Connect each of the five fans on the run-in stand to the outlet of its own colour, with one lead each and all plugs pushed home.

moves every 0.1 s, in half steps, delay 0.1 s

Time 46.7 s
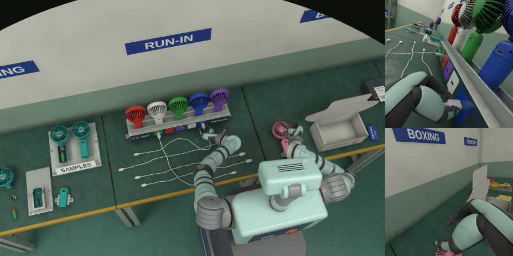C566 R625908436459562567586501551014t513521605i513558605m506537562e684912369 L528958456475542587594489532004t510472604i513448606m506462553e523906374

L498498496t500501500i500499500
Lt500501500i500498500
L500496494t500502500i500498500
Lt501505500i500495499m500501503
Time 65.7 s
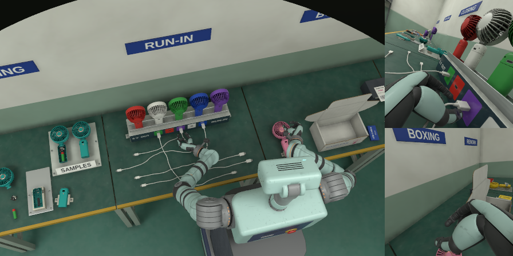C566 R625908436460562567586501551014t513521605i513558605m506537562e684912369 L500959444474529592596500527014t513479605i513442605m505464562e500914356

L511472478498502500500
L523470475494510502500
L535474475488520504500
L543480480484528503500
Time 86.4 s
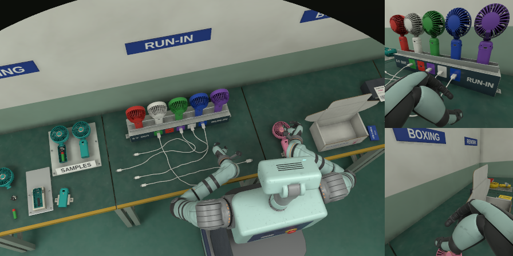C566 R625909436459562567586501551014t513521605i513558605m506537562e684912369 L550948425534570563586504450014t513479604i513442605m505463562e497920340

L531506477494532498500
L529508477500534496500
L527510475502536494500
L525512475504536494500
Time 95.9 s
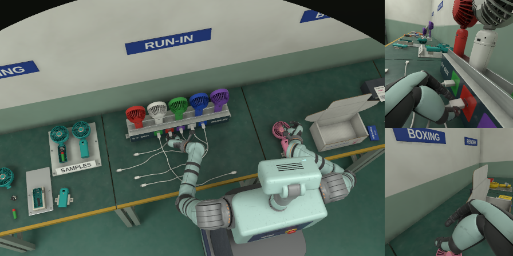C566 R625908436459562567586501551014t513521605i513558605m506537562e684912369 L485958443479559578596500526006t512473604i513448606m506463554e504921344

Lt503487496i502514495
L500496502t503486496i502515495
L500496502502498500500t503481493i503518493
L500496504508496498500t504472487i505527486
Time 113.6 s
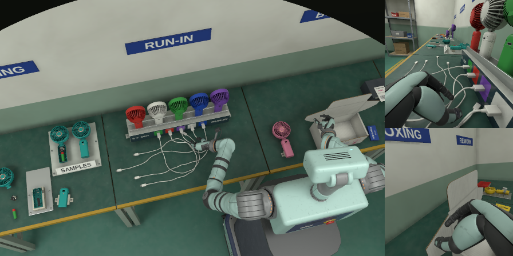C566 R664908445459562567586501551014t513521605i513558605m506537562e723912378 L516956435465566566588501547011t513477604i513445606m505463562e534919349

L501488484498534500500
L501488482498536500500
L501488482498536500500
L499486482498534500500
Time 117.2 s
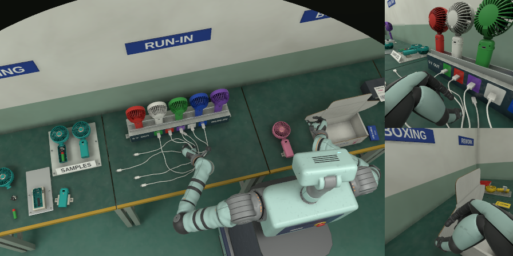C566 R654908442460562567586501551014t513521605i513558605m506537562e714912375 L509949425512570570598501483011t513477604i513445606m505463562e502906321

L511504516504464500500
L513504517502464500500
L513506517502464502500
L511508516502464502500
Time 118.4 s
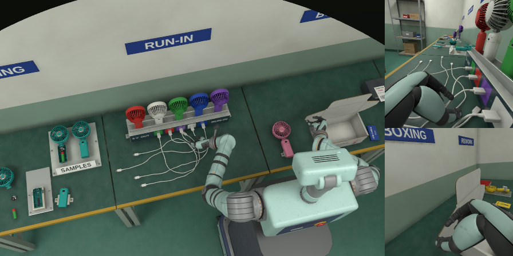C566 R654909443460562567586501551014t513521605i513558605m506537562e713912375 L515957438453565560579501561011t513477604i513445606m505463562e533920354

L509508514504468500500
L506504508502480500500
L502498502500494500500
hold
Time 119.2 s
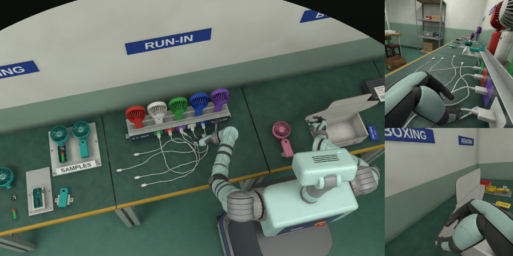C566 R654908442460562567586501551014t513521605i513558605m506537562e714912375 L516958440443564551567500574011t513477604i513445606m505463562e541916366

L509460466494530498500e455524432
L512458456494536498500i500506500
L516464453492536498500t500496500i501507500
L518472451492536498500t500496500i501506500
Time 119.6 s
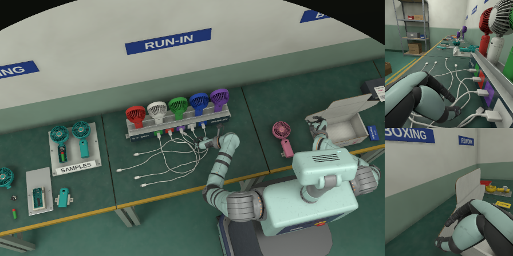C566 R654908443460562567586501551014t513521605i513558605m506537562e714912375 L519951433456568559581501558003t513473604i513451606m505463562e534920354

L520480449492538498500t500496500i501507499
L522484447492538498500t500496500
L524486447492536496500t500496500e459494430
L524486447494536496500t500496500
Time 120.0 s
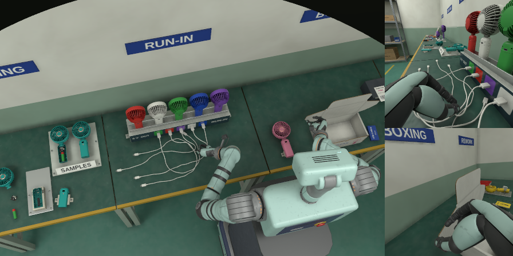C566 R654909443460562567586501551014t513521605i513558605m506537562e714912375 L524948422476572565594502533000t513469605i514457605m505463562e526922338

L524488447494536498500t500495500
L520488451492534498500t500497499i501504499
L518490459494528498500t500495498i501505498m500500498
L511494474496516498500m500500497
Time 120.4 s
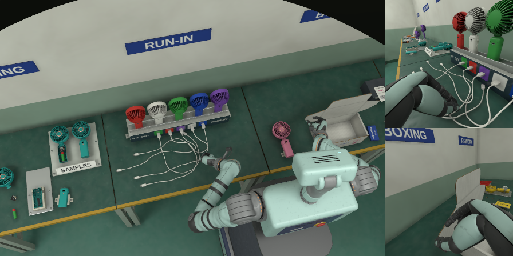C566 R654908442460562567586501551014t513521605i513558605m506537562e714912375 L530945412495576565600501507000t513467605i514457605m505463562e517919324

L504496492
Lm500500497
hold
hold
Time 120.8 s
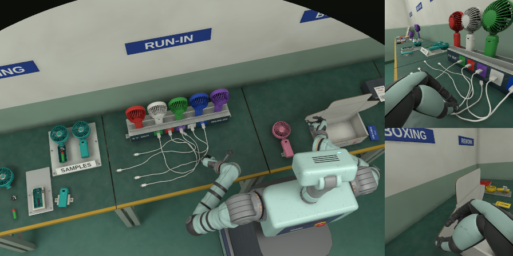C566 R654908442460562567586501551014t513521605i513558605m506537562e714912375 L531945409498577564600500502000t513466604i514458605m505463559e515917320

hold
L495502518496486498500t500497499i500503499
L490508540490472498500t500501499i499498500m500500502
L490510550488466498500t500506500i499492501m500500504
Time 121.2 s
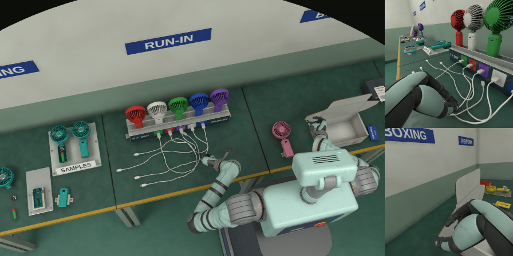C566 R654908442460562567586501551014t513521605i513558605m506537562e714912375 L530946411496578563600500507000t512466604i514458605m505463558e517918323

L490510550488466496500t500507500i499490500m500500504
L488510548488466496500i499492500m500500502
L488512544490466498500m500500501
L486518542492470498500
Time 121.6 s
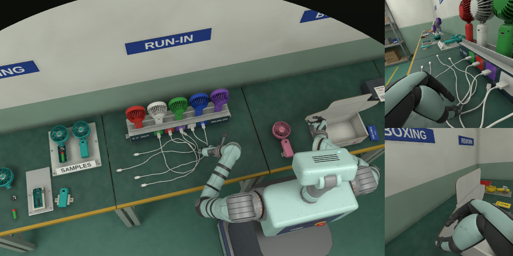C566 R654909443460562567586501551014t513521605i513558605m506537562e713912375 L527949423481584551593499536005t512473604i513449605m505463562e525921340

L482528539492476498500
L479544535
L475554529
L477552517502500498500
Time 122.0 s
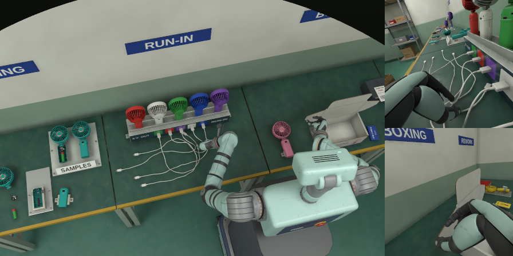C566 R654909443460562567586501551014t513521605i513558605m506537562e713912375 L522958432475587544587500549006t512474604i513448605m505463562e532920353

L484546509
L488536504
L492524502i500501500
L496512500
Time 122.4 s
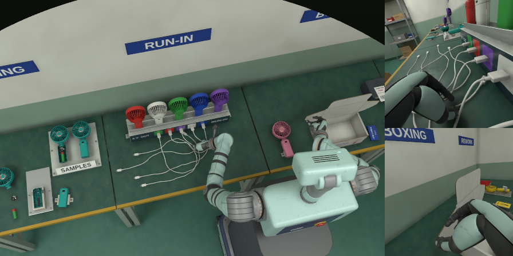C566 R654908443460562567586501551014t513521605i513558605m506537562e714912375 L519968434476586544587499549006t512474604i513448605m505463562e535920355

hold
hold
hold
Lt500496500i500505500
hold
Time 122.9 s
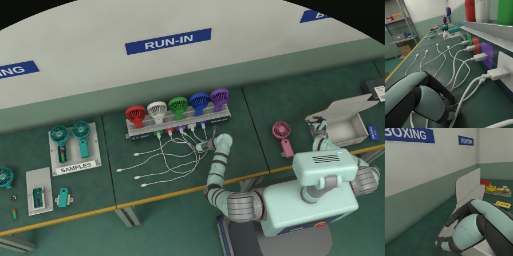C566 R654909443460562567586501551014t513521605i513558605m506537562e714912375 L519969435476586544587499549005t513473604i513449605m505463562e536920355

Li501506500
Lt500496500i501507499
Li501507499
Lt500497500i501508498
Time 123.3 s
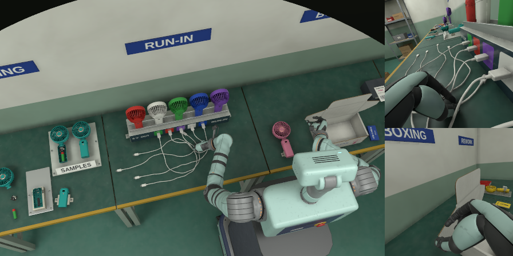C566 R654908442460562567586501551014t513521605i513558605m506537562e713912375 L519969434476586544587499549000t513469604i514453606m505463562e536920355

L500500500t500497500
Lt500497500i501505499
Lt500496500
Lt500496500
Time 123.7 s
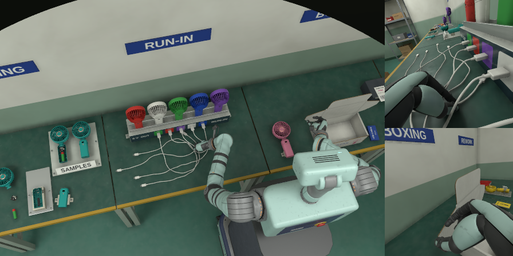C566 R655908442460562567586501551014t513521605i513558605m506537562e714912375 L519969435476586544587499549000t513466604i514456606m505463562e536920355

Lt500495500i501505498
L498496498498502502500t500505499i499494499
L500484496498506502500t499509499i498490499e484498495
L502470492498512500500t499510498i498488498
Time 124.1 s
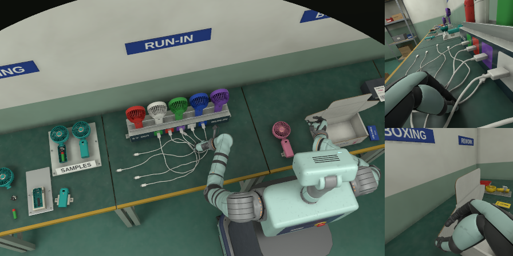C566 R655909443460562567586501551014t513521605i513558605m506537562e714912375 L519968434476587544588500547000t513467605i514455605m505463562e536920355

L507458486498516498500t500506500i499494500
L509460470498520500500t500501500i500499501
L508476450498524500500
L508490440498524500500
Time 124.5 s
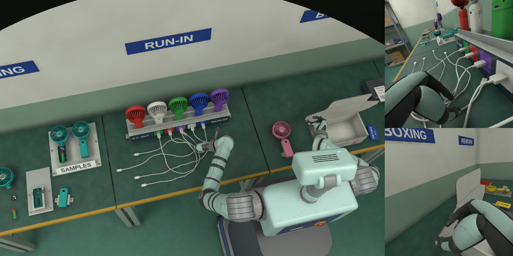C566 R654908443460562567586501551014t513521605i513558605m506537562e714912375 L521961430483587545594500535007t513474604i513447605m505463562e530920349

L506498440496522500500
L506500446498520500500i500501500
L506502454498516500500
L503500468498510500500
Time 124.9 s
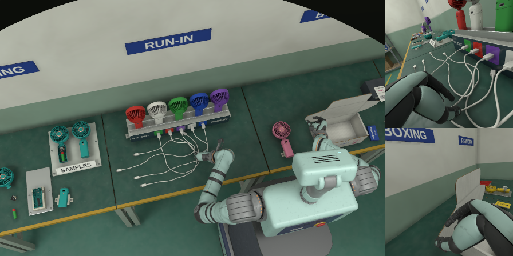C566 R654908442460562567586501551014t513521605i513558605m506537562e714912375 L523961418490588546598501519005t513473604i513448605m505463562e524922334

hold
hold
hold
hold
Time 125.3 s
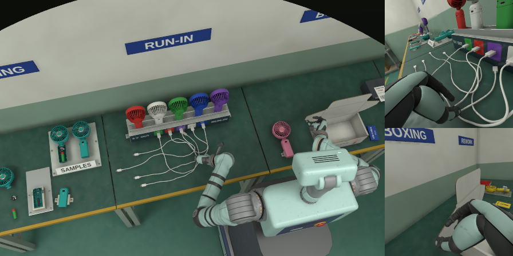C566 R654908443460562567586501551014t513521605i513558605m506537562e714912375 L523961415492589546599501516005t513473604i513448605m505463562e523922329

L500510510
L501522520502500498500
L501526518
L500524512
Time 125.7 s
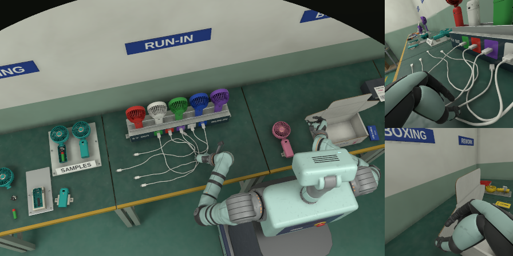C566 R654908442460562567586501551014t513521605i513558605m506537562e714912375 L523965418492588546599500516005t513473604i513448605m505463562e524922331

L500518506
L498512502
hold
L500500498
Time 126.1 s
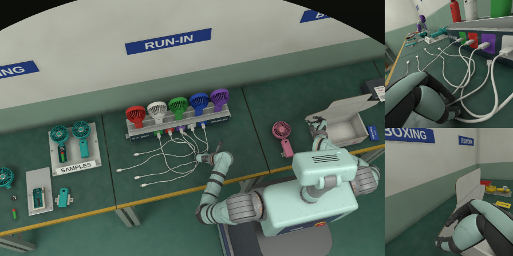C566 R654909443460562567586501551014t513521605i513558605m506537562e714912375 L523969420493588546599500516005t513473604i513448605m505463562e526923333

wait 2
L498498498t500499500i500503500
L496498498t500496500i500505500
hold
Li501506500
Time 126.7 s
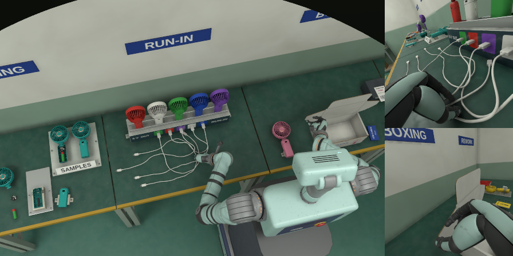C566 R654909443460562567586501551014t513521605i513558605m506537562e714912375 L523969419493588546599500516004t513473604i513450606m505463562e526923333

Lt500496500i501506499
Li501507499
Lt500496501i501506499
Lt500496500
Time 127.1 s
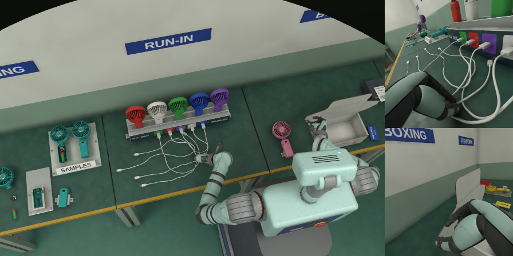C566 R654908442460562567586501551014t513521605i513558605m506537562e714912375 L522969419493588546599500516000t513469604i514455606m505463562e526923333

Lt500494500i501506498
L500490496502502500500t500493499
L502476494t500494498
L504458490506504500500t501489496i502511496m500500498e480492487
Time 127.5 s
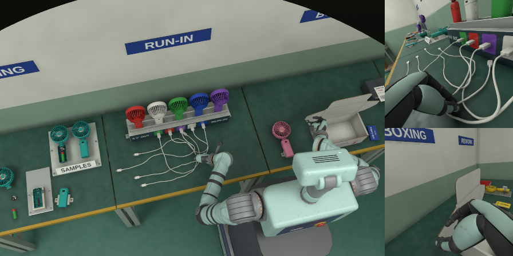C566 R654909443460562567586501551014t513521605i513558605m506537562e714912375 L523968419493588547599500516000t513467606i514456606m505463562e526923332

L507444486508506500500t500490496i501510496m500500497
L509438486508506502500
L510434488508504502500t500488496i501511496m500500497
L512434492510506500500t501486495i502513495
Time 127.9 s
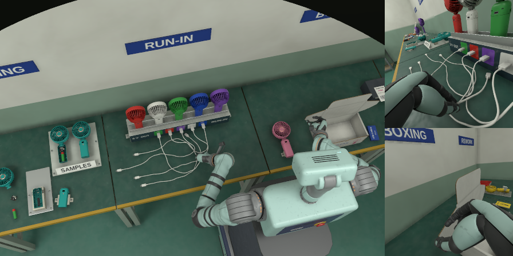C566 R654908443460562567586501551014t513521605i513558605m506537562e714912375 L524957417494586551599500512000t513467605i514456606m505463560e522921329

L514436495510506500500t501485495i503514495m500500497
L512436494508506502500t501483494i503515494
L514436495508506500500t501482493i502516493m500500497
L514436495508506500500
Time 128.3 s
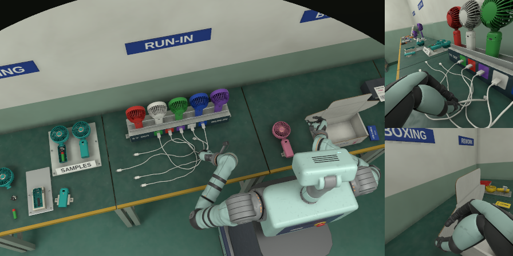C566 R654908443460562567586501551014t513521605i513558605m506537562e714912375 L527943416496582557600500507000t515468606i517458605m505463556e519920327

L514436497510504502500m500500498
L514440497508504502500m500499498
L512448496506504500500t501484494i502514494
L506466496504504500500t500486495i501512495
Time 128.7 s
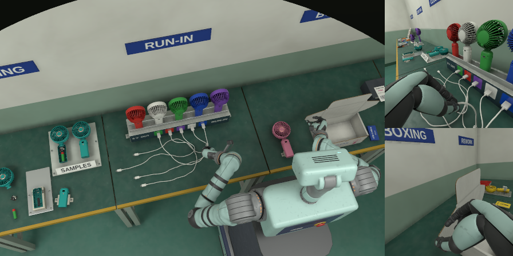C566 R654908442460562567586501551014t513521605i513558605m506537562e714912375 L530929415498578562600500503000t513467605i515457605m505463554e517919329

L502486498t500490497i501508497
L500496498502500500500t501490497m500500501
hold
hold
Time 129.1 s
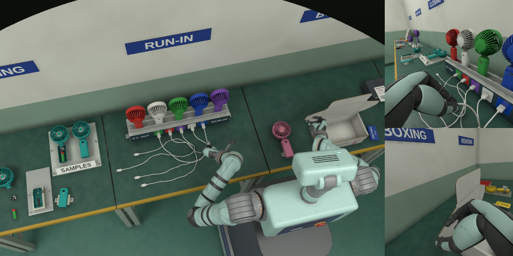C566 R654908443460562567586501551014t513521605i513558605m506537562e714912375 L531925415499577564600500502000t512467605i514457606m505462553e517918329

hold
hold
Lm500500501
hold
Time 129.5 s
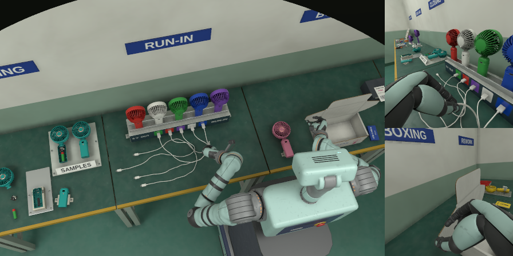C566 R654908443460562567586501551014t513521605i513558605m506537562e714912375 L531925415499577564600500502000t512467605i514457606m505462554e517918329

L502498500
L518496509500508500500
L537496519500518500500
L549496526502522500500
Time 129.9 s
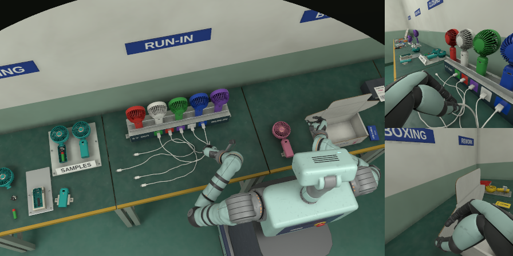C566 R654908442460562567586501551014t513521605i513558605m506537562e714912375 L533925416500577564600500499000t512467605i514457606m505462555e517919330

L555496528502524498500
L555496528502526498500
L555496526502526500500t501488496i502510496
L555496526502526500500t501487496i502512496m500500499
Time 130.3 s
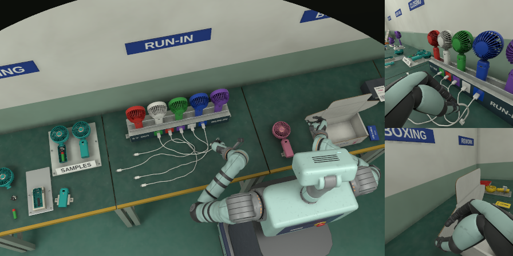C566 R654909443460562567586501551014t513521605i513558605m506537562e714912375 L544925422512576564598500482000t512467605i514457606m505462555e520919335

L553496528504526498500t501486495i502513495
L547510522504524498500t501484494i502515494m500500498
L540528514502520498500t502483494i503516494
L522542501500512498500i503516493
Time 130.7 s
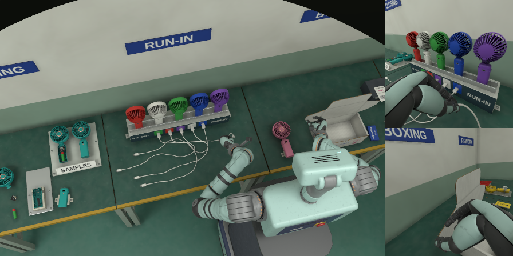C566 R654908443460562567586501551014t513521605i513558605m506537562e713912375 L555926428523575562594500465000t512467605i514457606m505462554e522920339

L504552488t500482493
L493554478500502500500t501485495i502512495
L487552469t501489497i502509497
L483546463496500502500m500500501
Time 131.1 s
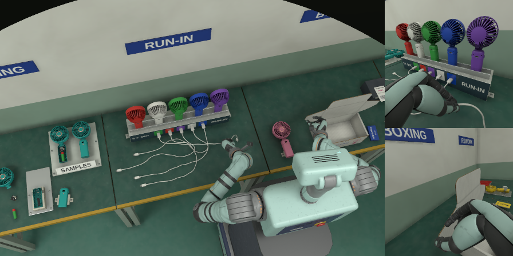C566 R654909443460562567586501551014t513521605i513558605m506537562e714912375 L559938427528575560591500458000t513467605i515457606m505462553e523921333

L482542459494500504500
L482542457494500502500
L482542457494500502500m500500501
L481542461496500502500
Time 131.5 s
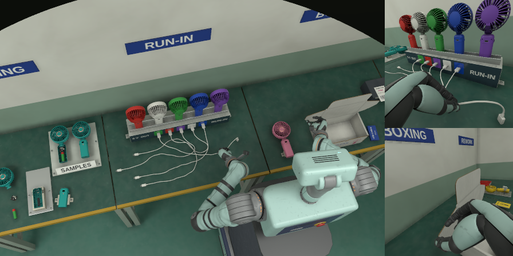C566 R654908443460562567586501551014t513521605i513558605m506537562e714912375 L555948418527577557591500458000t513467606i515457606m505462554e520920324

L483546463498500502500
L485548467
L487548471
L491542476
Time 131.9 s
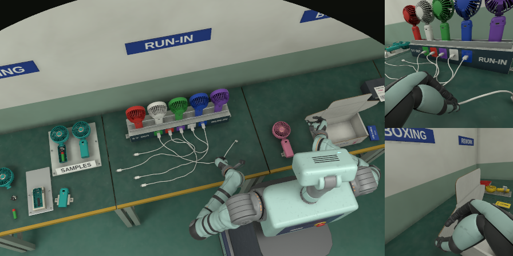C566 R654908442460562567586501551014t513521605i513558605m506537562e714912375 L551959410526579556591500458000t513467606i515457606m505462554e519919315

L493534480
L494520488
hold
hold
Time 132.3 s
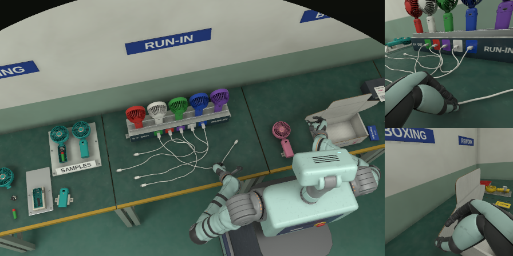C566 R654908442460562567586501551014t513521605i513558605m506537562e714912375 L549967406526579556591500458000t513467606i515457606m505462554e519918312

hold
hold
L500502500t500490497i500508497m500501501
L500506500t500497498i499502499m500501503
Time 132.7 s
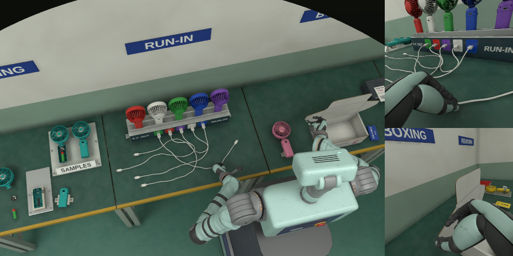C566 R654908442460562567586501551014t513521605i513558605m506537562e714912375 L549967406526579556591500458000t513467606i515457606m505462554e519918312

L500504498t500506499i498492500m500500505
L500498500t500510499i498487500m500500505
L502486502502502498500t500510499i498486499m500500505
L506474506504504498500t500507500i499491500m500501503
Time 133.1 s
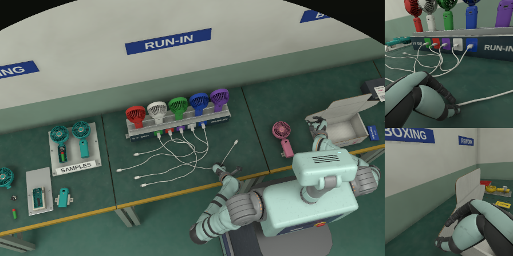C566 R654908442460562567586501551014t513521605i513558605m506537562e714912375 L549968406526579556591500458004t513473605i513450605m505463560e519919312

L507464514506508496500t500503500i500497500m500500502
L511458522510510494500m500500501
L523468537512512492500
L532482553514514493500
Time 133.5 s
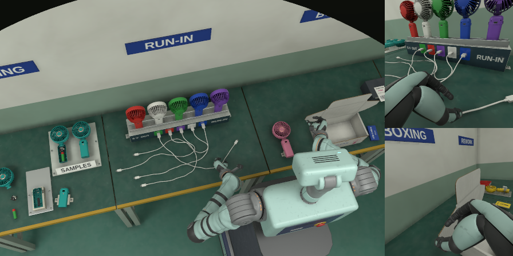C566 R654908442460562567586501551014t513521605i513558605m506537562e714912375 L552961411532574559588499452011t513478605i513444605m505463562e516917313

L532492555512512492500t500499500
L530494551510510494500
L526496543510510494500
L521496533508508496500
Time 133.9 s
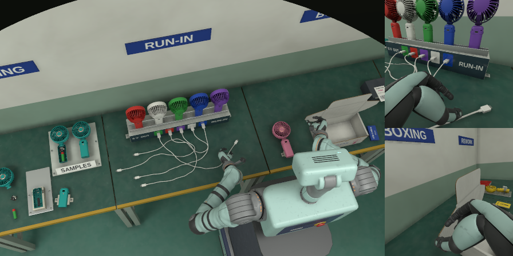C566 R654908443460562567586501551014t513521605i513558605m506537562e714912375 L559959423541567562583500444011t513477605i513444605m505463562e518919322

L511496516504504498500
hold
hold
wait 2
L498498498
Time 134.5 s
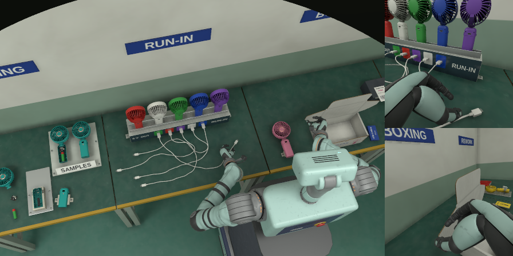C566 R654908442460562567586501551014t513521605i513558605m506537562e714912375 L562959426544565562582500442011t513477605i513444605m505463562e519920326

hold
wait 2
L511508514504500496500
L525520529506500492500
L529524535506500492500
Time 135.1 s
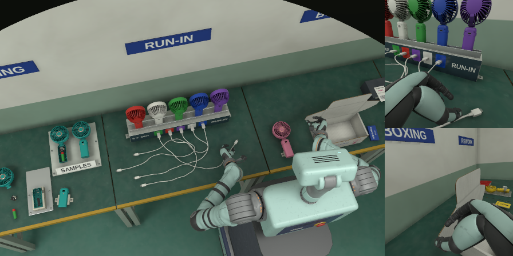C566 R654908442460562567586501551014t513521605i513558605m506537562e714912375 L562960427545563563582500442011t513477605i513444605m505463562e521921326

L527522533508500492500
L523524525
L517524517502500498500
L510520510502500498500
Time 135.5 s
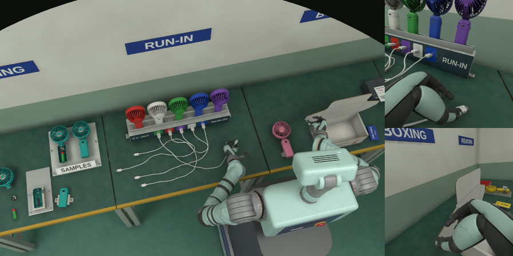C566 R654909443460562567586501551014t513521605i513558605m506537562e714912375 L568966435548558566581499442011t513477605i513444605m505463562e529924331

L504514504
L502506500
hold
hold
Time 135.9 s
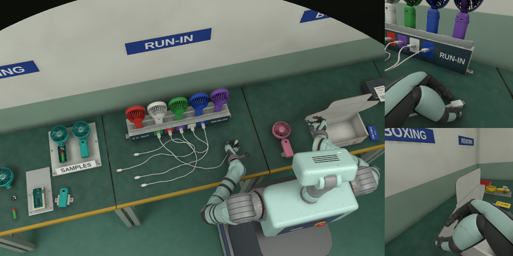C566 R654908442460562567586501551014t513521605i513558605m506537562e714912375 L570969436548557566581498442010t513477605i513444605m505463562e532925333

Lt500495500i500504500
hold
Lt500494500i500505500
Lt499495500i500506500
Li500506500
